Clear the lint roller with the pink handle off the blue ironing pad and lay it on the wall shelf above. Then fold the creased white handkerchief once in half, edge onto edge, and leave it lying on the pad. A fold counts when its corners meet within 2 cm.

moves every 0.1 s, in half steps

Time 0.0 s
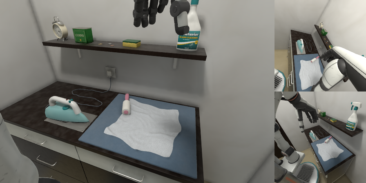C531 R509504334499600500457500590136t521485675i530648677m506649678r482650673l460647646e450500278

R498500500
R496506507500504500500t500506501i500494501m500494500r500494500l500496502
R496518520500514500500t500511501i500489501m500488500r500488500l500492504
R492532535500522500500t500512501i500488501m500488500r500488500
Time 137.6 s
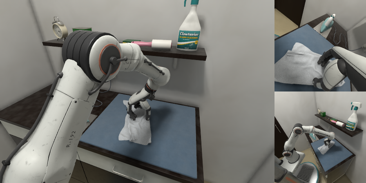C531 R503635405517599496407517533059t521526676i534607678m509607677r486557593l469555584e476521324

R470498498
R469498500
R469498500
R470498498
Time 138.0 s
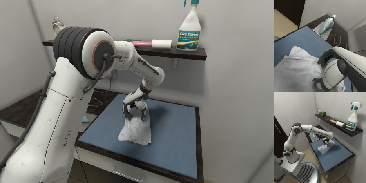C531 R496636405517599496407517533059t521526676i534607678m509607677r486557593l469555584e472519323

R472498498
R472498498
R482498498
hold
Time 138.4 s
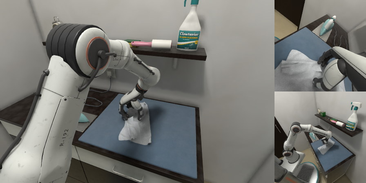C531 R492636405517599496407517533059t521526676i534607678m509607677r486557593l469555584e470517322

hold
R511484498498500502500
R523470499496500501500
R541478501
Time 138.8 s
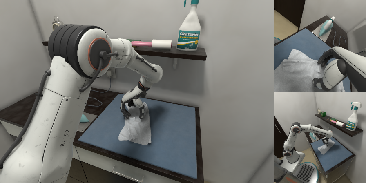C531 R495632404516599495407517533059t521526676i534607678m509607677r486557593l469555584e471517322

R553496499
R541512499
R519520498
R494518499
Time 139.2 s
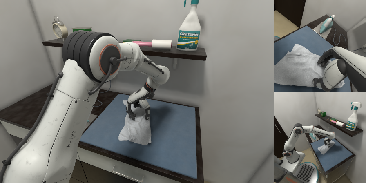C531 R502635405516599494407517533060t521526676i534607678m509607677r486557593l469555584e475521324

R484512499
R475504501
R469498500
R467498499
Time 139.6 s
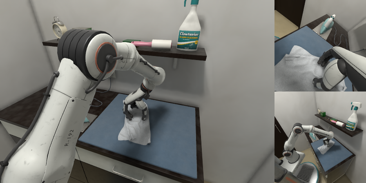C531 R497636405516599494407517533059t521526676i533607678m509607677r486557593l469555584e473520324

R470498498
R470498498
R469498500
R469498500
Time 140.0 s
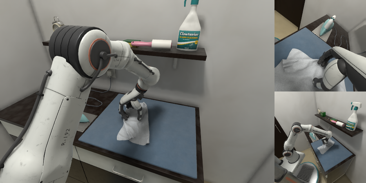C531 R490636405516598494407517533059t521526676i533606678m509607677r486557593l469555584e470518323

R469498500
R470498498
R470500498
R472498498
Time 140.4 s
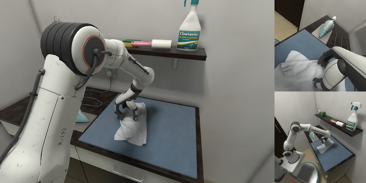C531 R484636405516598494407517533059t521526676i533606678m509607677r486557593l469555584e467517322

R474498498
R484498499
hold
hold
hold
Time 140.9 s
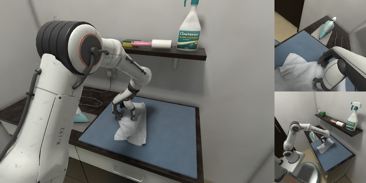C531 R481636405516598494407517533059t521526676i533607678m509607677r486557593l469555584e466516322

R488498499
R476498499
R472498498
R474500498
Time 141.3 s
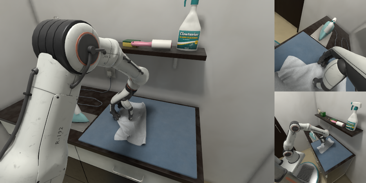C531 R477636405516598494407517533059t521526676i533607678m509607677r486557593l469555584e464515321

R474498498
R471498500
R474498498
R478498499
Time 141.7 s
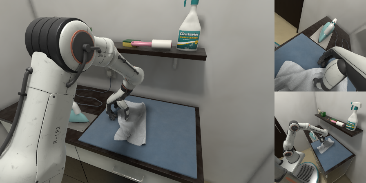C531 R472636405516598494407517533059t521526676i533607678m509607677r486557593l469555584e462514321

R486498499
R494498499
hold
hold
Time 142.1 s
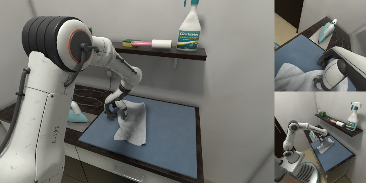C531 R470636405516598494407517533059t521526676i533607678m509607677r486557593l469555584e461514321

R503476495t500506500i500495500m500495500
R509456488502502502500t500511500i500490500m500490500
R533462462505512507500t500512500i500489500m500489500
R555484434506520511500t500510500i500489500m500489500
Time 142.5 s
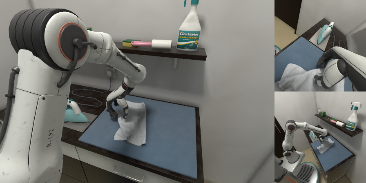C531 R475630400513599496409513538038t521537676i534596678m509597678r486557593l469555584e461511315

R571498417509524514500t500502500i500499500m500499500
R574504412509526516500t501513497i499494499m500494498r500501497l501501498
R574506412507528516500t500502500i500497500m500497500r500500501l501500500
R567506418505526513500t501505498i500496499m500496499r500500499l501500500
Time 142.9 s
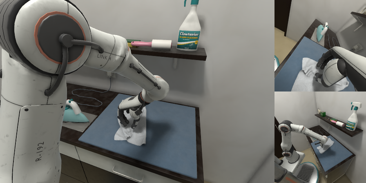C531 R490630382500600502417499556024t522545675i533590678m509591677r486557593l470556584e466507303

R553508434504520511500t501516496i499491498m500491498r500500497l500500498
R539510451503514507500t500499500i500500501m500500501r500500501l500500501
R522518474500508502500t500508498i500496499m500496499r500500499l500500499
R508524490t499489503i501505501m500505502r500500503l500500502
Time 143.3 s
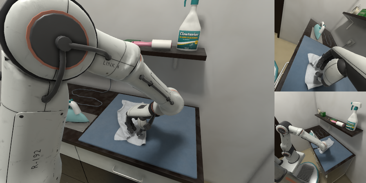C531 R497633374495600505423493564016t522550674i533587677m509588677r486557592l470556584e470507299

R501526496
R498522498t499491503
R498512500
hold
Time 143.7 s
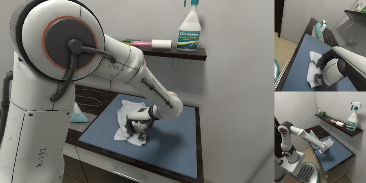C531 R497637373495600504423494564027t521542677i534590678m509591678r486557594l469556584e472508301

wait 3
R498500500
R498500502
hold
hold
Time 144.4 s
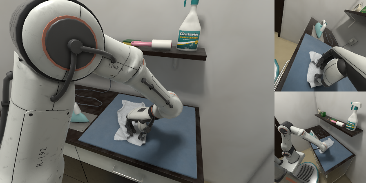C531 R497637374496600504423494564027t521542677i534590678m509591678r486557594l469556584e472508301

hold
hold
R498502500
R498504500
R498504498
hold
R498504500
Rt501500500
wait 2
R496504499500494500500t501497500i500502500m500502500
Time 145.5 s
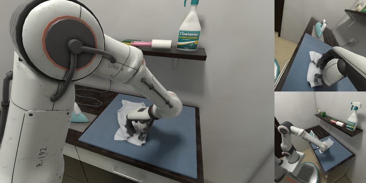C531 R497638374496600504423495564026t521543676i534590678m509591678r486557594l469556584e472508301

R490506500497484495500
R488506499497480493500t500494500i500504500m500504500
R488504499498480498500t500494500
R490502498500480500500t500493500i500505500m500504500
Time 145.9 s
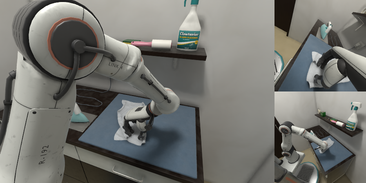C531 R495638374499600502415498552035t521538676i534594677m509595678r486557594l469556584e471509303

R492504498500482500500t500493501i500504501m500503500
R492504498500484500500t500492501i500507501m500505500
R493504496500484502500m500503500
R493506496500486502500t500491500i500509500m500504500
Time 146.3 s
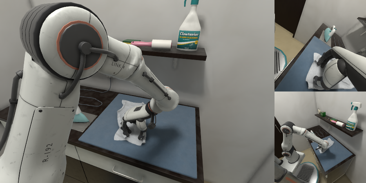C531 R494638373499600502410498543045t522533677i533599678m509599678r486557594l469556584e472509305

R493506496500486500500t500492500i500507500m500503500
R491504496500486500500t500490500i500508500m500505500
R492504498500488500500
R492504498500488500500t500491500i501507500m500505500
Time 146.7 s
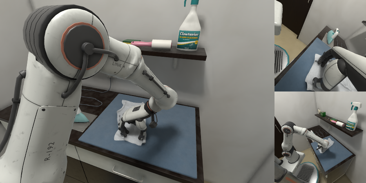C531 R493638373499600502406498533058t522526676i533607678m509605678r486557594l469556584e472510306

R493504496500490500500t499492500m500503500
R493504496500490500500t499490500i501508500m500504500
R493504496500490500500m500503500
R492504498500490500500t499491500i500507500m500505500
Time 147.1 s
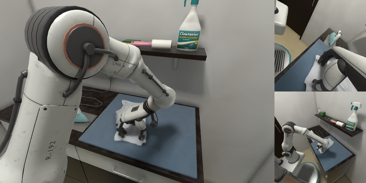C531 R491638373499600502404498526070t522519676i534614678m509609678r486557594l469556584e472510307

R492504498500492500500t499492501
R493504496500492502500t499491501i500506501m500505500
R493504496500492502500
R495506497500492500500t499493500i500503500m500505500
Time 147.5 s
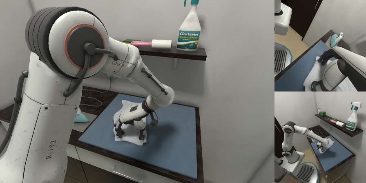C531 R490638372499600502402498521083t521513677i534620678m509615678r486557594l469556584e472511308

R495506497500492500500i500499500m500503500
R493504496500494502500t499493499i500502499m500505500
R493504496500494502500i500503500m500503500
R493504496500494500500t500494500i500506500m500505500
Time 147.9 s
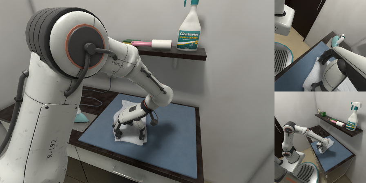C531 R488638372498600502401498517091t521508676i533621678m509619678r486557594l469556584e472511308

R492504498500494500500i500505500
R492504498500494502500t500494500i501507500m500506500
R493504496500494500500t500496500i501507500
R493504496t500498500m500502500
